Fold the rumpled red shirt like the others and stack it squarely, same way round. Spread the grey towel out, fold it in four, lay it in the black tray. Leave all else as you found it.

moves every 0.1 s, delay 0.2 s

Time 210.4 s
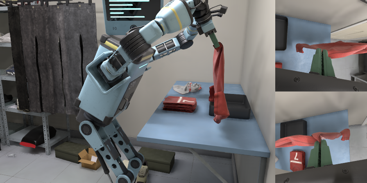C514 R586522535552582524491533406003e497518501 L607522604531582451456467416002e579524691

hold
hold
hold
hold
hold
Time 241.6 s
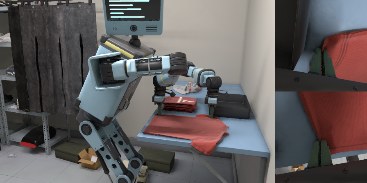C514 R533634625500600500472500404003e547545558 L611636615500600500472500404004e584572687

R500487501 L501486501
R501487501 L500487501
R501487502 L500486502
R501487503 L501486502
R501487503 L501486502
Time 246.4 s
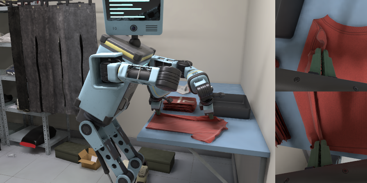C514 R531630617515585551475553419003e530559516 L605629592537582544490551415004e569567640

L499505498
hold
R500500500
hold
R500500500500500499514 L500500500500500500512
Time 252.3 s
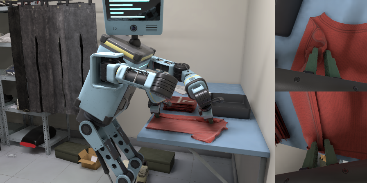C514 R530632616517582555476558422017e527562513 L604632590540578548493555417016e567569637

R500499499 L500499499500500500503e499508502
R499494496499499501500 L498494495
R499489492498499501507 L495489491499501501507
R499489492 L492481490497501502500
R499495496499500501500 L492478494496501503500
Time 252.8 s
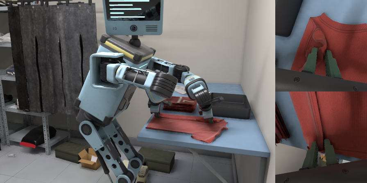C514 R530630614516582554476557421017e526558512 L604630589540578547493554416024e566571636

L496486497497501502500
R501500501
hold
hold
hold
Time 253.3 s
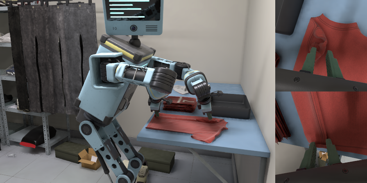C514 R530628613515583553476555420024e526556511 L601624586539582543490550414024e568568638

hold
R502496498497499502504 L499494502497501501504
R505490494493499505513 L497486504494503503513
R507485491489498508500 L496479507491504505500e520481526
R508482488487497510509e505450518 L493475508490505507509e521473531
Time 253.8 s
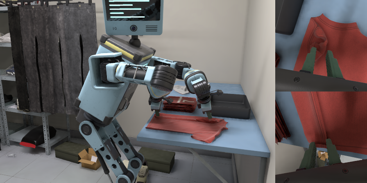C514 R531626611512586549475551417037e528550513 L600621587538584539487546412036e571566642

R509480485487497509500 L492473509489505508500e519477532
R507480484489497508509 L491476510490505508509e516485532
R507481483491497507500 L492478511492505507500e513485531
R506483482492498506510 L492482512493505506510e510484527
R506483481493498504500 L492483512494504506500e508487527
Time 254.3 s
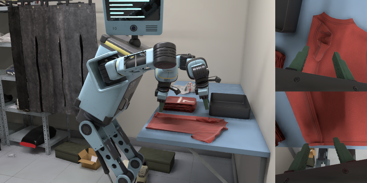C514 R534616605496595532474530408055e528531519 L597609592530593521475528408055e579557656

R506484479494498503510 L491484514494504506510
R504485476495498502500 L491486515495504506500
R504484474495497502510 L492485515495504506510
R503486471495497502500 L491486515495504506500
R502487469495498502510 L491487516496505506510
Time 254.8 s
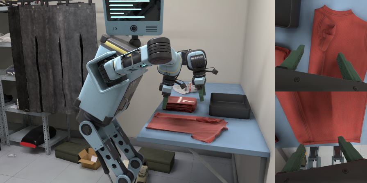C514 R537606592488597520477517404085e520525513 L592599600520598506464513408085e584551673

R501487467496498502500 L491489517497505506500
R501487465497497501509e476497483 L491491518497504506510
R500489463497497501500 L491492519498504506500
R499490464498498501505 L491493519499504505505
R499493470499498501500 L493496515499503504500
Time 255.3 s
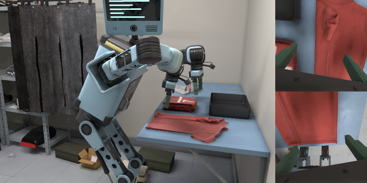C514 R538599573485598513482510402105e507524503 L587593610509600498455503411105e586552686

R499495477 L495498511500502503500
R499498488 L497499506
R500499496499500500500 L499500502
hold
hold
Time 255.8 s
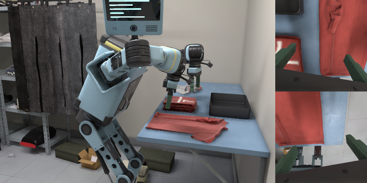C514 R537597563484598512483509402110e499527498 L584592615505600497452500412110e586552691

R507501493499502499496 L491501502500499501495
R514503484499506498487 L480503505501498502486
R521505476498509498500e495502496 L470505506501497502500e500499502
R526506471498511497491e496502498 L463506506502496503492
R528506471497511497500 L461506505502496503500
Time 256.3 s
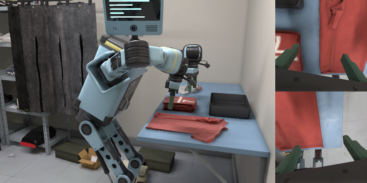C514 R543598557487599511476508403097e498528497 L576593616503600498455500411096e586553692

R527507474497510497491 L462507503501496504491
R526507479497509497500 L466507500501496503500
R525508484497509497491 L469508497501496503491
R524509488497508497500 L470508492501496503500
R523509491497507498491e513499507 L470509487501497503491
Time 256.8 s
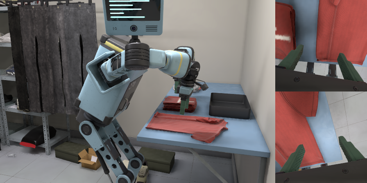C514 R556601545493599509460505409072e499530496 L558596618498600501461500408073e586554689

R522509492497507498500e515498509 L470509482501497502500
R521509493496507497491 L470509477501496502491
R519511492496506498500 L470510472500496502500
R517511493497506498491 L472511470500497502491
R515511495498505498500 L475511470500497501500
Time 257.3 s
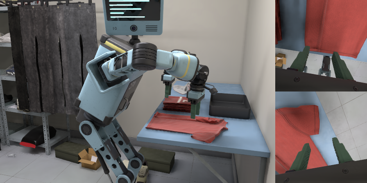C514 R570607540498600502447501415051e507531501 L540602607493600503469500405052e584557670

R513511495498505499496 L476512470500498501495
R511511496499505499500 L478514471
R509512498500504499497 L480515473499500500496e487504471
R508513498500504500500 L482517473
R507514498500504500497 L483518473500500500496
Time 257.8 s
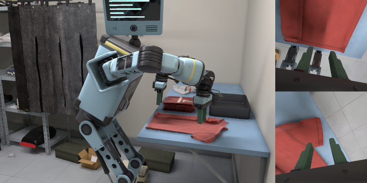C514 R577613537500600500439500421035e512534503 L527609591492600503471500404033e577560651

R506514498500503500500 L484521473500500501500
R504514498500503500500 L485522474
R503511499 L489518478
R501508500500501499500 L493514484
L496507492
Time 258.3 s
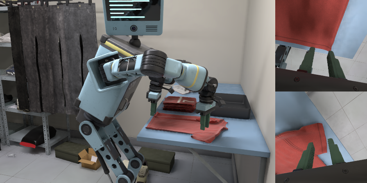C514 R579621536500600500434500425032e516538504 L519620577491600503471501404029e568566638

R500501500500501500497 L499502498499500500497
R501500500500500500497
hold
hold
hold
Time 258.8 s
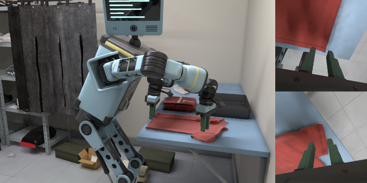C514 R580622536500600500434500425029e516539504 L518622575491600502471500404026e567567637

R499503500 L499503500500500499500
R500506500 L499507499
R500509499 L499511498500500498500
R500511498 L500513498499500497500e496509498
R499512498 L499514498499500497500e495516499
R500512499 L499514499499500497500e495516499
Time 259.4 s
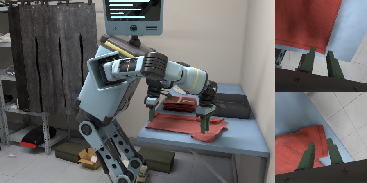C514 R580625536500600500434500425029e516540504 L518626574495600502471500404026e566569636

R500513499 L499514499499500497500e495517499
R500512499 L499514498499500497500e494519499
R500509499 L499512498e494517500
R500506499500501500500 L499508499500500499500e495512500
L500504499500500499500e497506500
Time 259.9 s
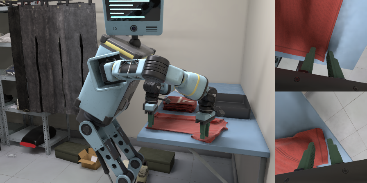C514 R580632535500600500434500425029e517544504 L517634573499600500471500404026e563579636

hold
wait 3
R500501500 L500501500
L500502500
R500501500 L500502500
R500501500 L500502500
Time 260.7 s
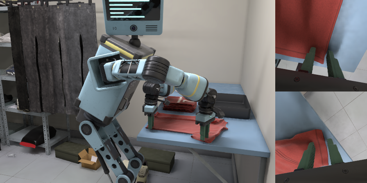C514 R579633535500600500433500426029e518544505 L517635573500600500471500404026e562581636

L500503500
R500501500
L500502501
R500501500 L500502501
R500501500 L500502500
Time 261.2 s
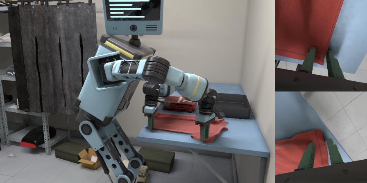C514 R579633535500600500433500426029e518544505 L517636573500600500471500404026e562581636

R500501500 L500502499
R500501500 L500503500
R500501500500500500491 L500503500500500500492
L500502500
hold
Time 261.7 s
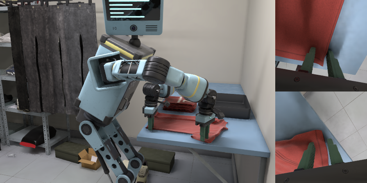C514 R579634535500600500433500426029e518545505 L517637573500600501471501404026e562581636

L500502500499500500497
R500501500
hold
R500501500500500500490 L500502500500500500493
R500501500
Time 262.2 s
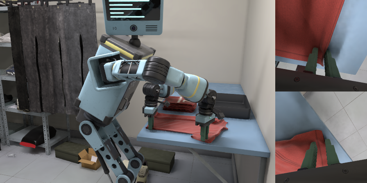C514 R579634535500600500433500426020e518545505 L517637573500600500471500404016e562581636

hold
R500501500
R500501500500500500495 L500502499500500500495
R500501499500500500495 L500502499500500500495
R500501499
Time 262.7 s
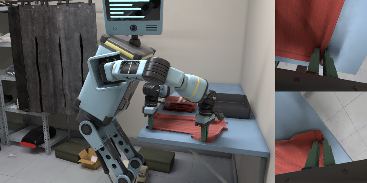C514 R579635535500600500433500426000e518545505 L517637573500600500471500404003e562581636

R500501500 L500501500
R501501500
R501501500 L500502500
R500501500
hold
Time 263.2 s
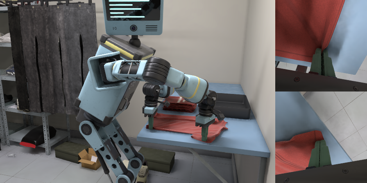C514 R580635535500600500433500426000e518545505 L517637573500600500471500404003e562581636

R500502500
hold
hold
hold
hold
R500502500 L500503500
L500502500
R500501500
hold
hold
hold
R500502500
hold
hold
hold
R500501500
hold
hold
R500502500
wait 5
R500501500
hold
R500502500
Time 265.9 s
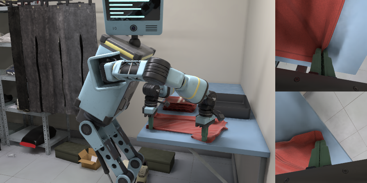C514 R580635535500600500433500426000e518546505 L517637573500600500471500404003e562581636

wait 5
R500501500
hold
hold
R500502500
hold
hold
hold
hold
L500503500
hold
R500501500 L500502500
hold
hold
hold
R500499500500499500500 L500501501
R501497501 L500499501
R502493503500498500500 L501497502
R502489504500498500500 L501495503
R502488504500498500500 L501494503
R502489504500497500500 L501494503
R502489504 L501495503
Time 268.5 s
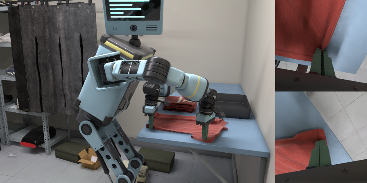C514 R580632536500600500435500424000e518544505 L518635574500600500471500404003e563581636

R502489504500498501500 L501495503
R503489504500497501500 L501494503
R503489503 L501494502
R502491503500498500500 L501496502
R501494502 L501497501500499501500
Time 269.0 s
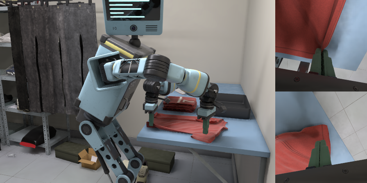C514 R581626538499600500439500421000e519542506 L518632576500600500471500404003e564580637

hold
L500500500500500500500
R500500500
hold
R500500500500500500509
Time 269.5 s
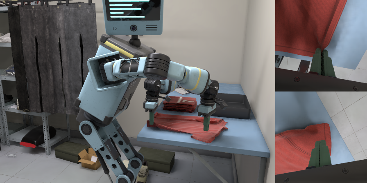C514 R582623539499600500440500420000e519541506 L518631576500600500472500404003e564580638

R499502499500501500500
R498504497500503500524
R498506495500505499500
R497507494500506499512
R497508495500504500500e499500499
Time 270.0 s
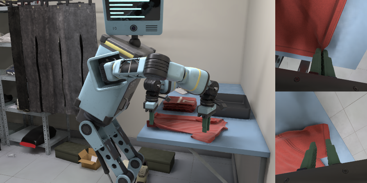C514 R581625538500600500437500422024e518541505 L518631576500600500472500404003e564580638

R499509496500502500500
R500509498
R499510499
R500510499
R500511499
